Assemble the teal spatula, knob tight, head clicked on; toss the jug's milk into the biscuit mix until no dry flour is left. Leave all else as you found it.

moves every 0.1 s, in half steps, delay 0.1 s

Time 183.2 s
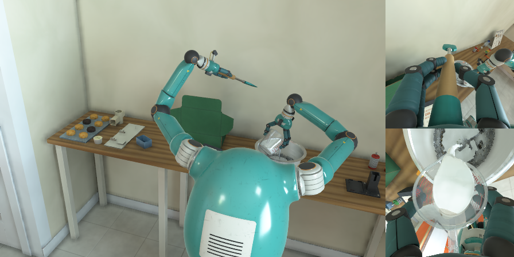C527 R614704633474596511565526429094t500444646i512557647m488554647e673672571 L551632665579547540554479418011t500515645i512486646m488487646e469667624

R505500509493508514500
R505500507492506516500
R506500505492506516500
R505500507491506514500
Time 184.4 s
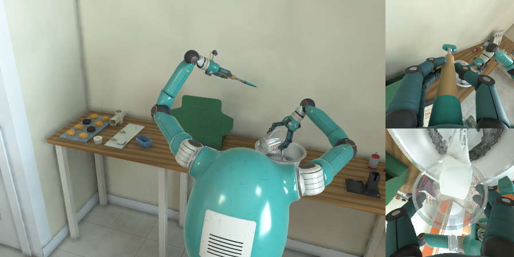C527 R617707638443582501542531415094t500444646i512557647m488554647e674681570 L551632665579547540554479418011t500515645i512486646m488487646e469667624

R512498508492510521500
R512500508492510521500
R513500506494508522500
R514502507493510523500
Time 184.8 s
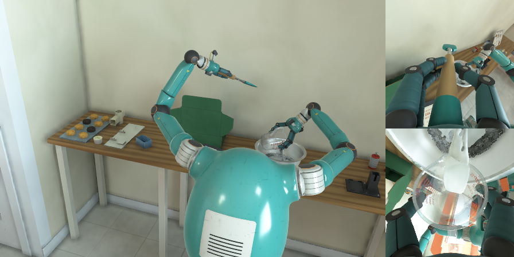C527 R619707640431573501531531410094t500444646i512557647m488554647e675685570 L551632665579547540554479418011t500515645i512486646m488487646e469667624

R514502507493510523500
R513502504492508521500
R512502503494508517500
R507500503496506513500
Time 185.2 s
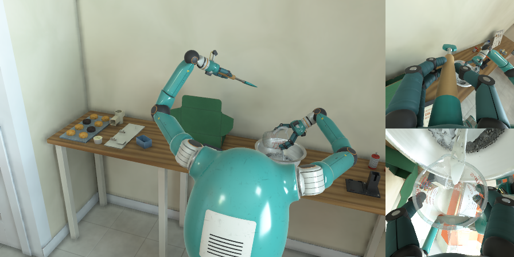C527 R622708642421561503520530407094t500444646i512557647m488554647e676690568 L551632665579547540554479418011t500515645i512486646m488487646e469667624

R505498503497504510500
hold
hold
hold
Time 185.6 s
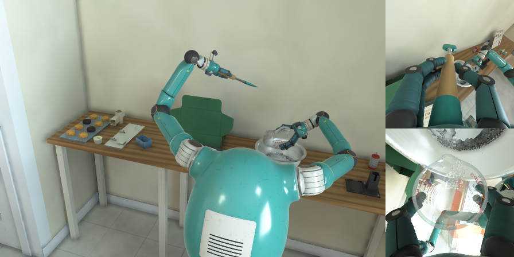C527 R623708642417555504515530406094t500444646i512557647m488554647e676692567 L551632665579547540554479418011t500515645i512486646m488487646e469667624

hold
hold
hold
hold
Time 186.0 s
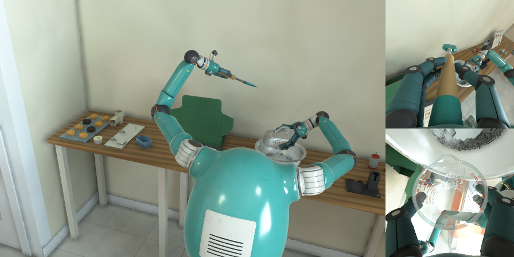C527 R623708642417555504515530406094t500444646i512557647m488554647e676692567 L551632665579547540554479418011t500515645i512486646m488487646e469667624

hold
R499496497501498498500
R497496496502498496500
R495494497503496493500
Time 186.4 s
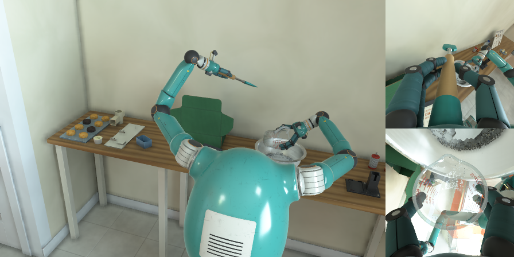C527 R623708642417556504516530406094t500444646i512557647m488554647e676692567 L551632665579547540554479418011t500515645i512486646m488487646e469667624

R493492497503494488500
R490488493503494484500
R488488492504492482500
R490488493507492481500
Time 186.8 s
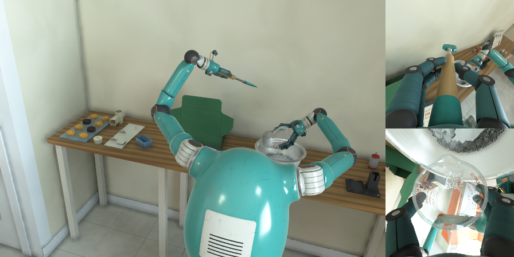C527 R621707641422563502522531407094t500444646i512557647m488554647e676689568 L551632665579547540554479418011t500515645i512486646m488487646e469667624

R487490494506492483500
R490488493506492483500
R490486493507492481500
R491486491507492481500
